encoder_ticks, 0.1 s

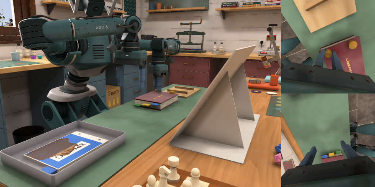R joints 103 55 -92 112 101 -96 -32, 417 -231 122, 0 1 -100, -100 1 0, 80. L joints 86 26 -85 110 88 -94 -43, 390 52 48, 1 0 -100, 80 -60 0, 23. Torso joints 257. Base. Camera 871 -941 291, -49 84 -23, 86 50 1
3223,2675,1006,3318,3195,961,1679,80,3028,2343,1080,3300,3044,976,1556,23,257,0,0,2048

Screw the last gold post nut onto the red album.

3222,2675,1006,3317,3196,960,1679,80,3025,2344,1079,3301,3041,978,1339,17,257,0,0,2048
